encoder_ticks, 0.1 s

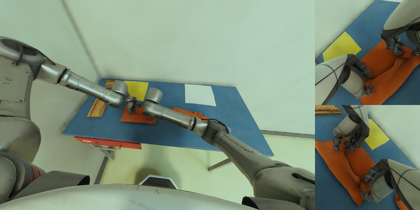R joints 46 10 -62 96 29 -93 61, 546 95 175, -29 -10 -95, 91 28 -31, 25, tips 15 30 134, 25 72 135, 7 72 136, -11 72 132. L joints 84 59 -120 115 53 -41 82, 562 241 178, -37 6 -93, -91 15 38, 25, tips 15 -30 135, 25 -71 136, 6 -71 135, -11 -72 131. Torso joints 850. Base. Head 6 50. Camera 133 10 795, 64 7 -77, 11 -99 0
2576,2159,1343,3141,2379,985,2737,25,15,30,134,25,72,135,7,72,136,-11,72,132,3008,2723,678,3355,2653,1584,2987,25,15,-30,135,25,-71,136,6,-71,135,-11,-72,131,850,0,0,2048,2117,2618

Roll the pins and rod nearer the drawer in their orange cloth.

2599,2173,1336,3155,2406,981,2755,27,15,28,134,25,72,135,7,72,135,-11,72,132,3018,2733,678,3372,2640,1574,3005,24,15,-31,135,25,-70,136,6,-70,136,-11,-71,131,849,0,0,2048,2118,2618
